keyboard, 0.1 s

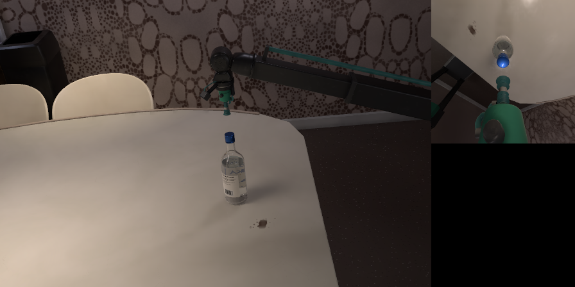R -50 797 1579, 0 100 0, -89 0 46, 40. Camera 1144, -5 50 87, 99 11 0

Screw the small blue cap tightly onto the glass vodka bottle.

esc
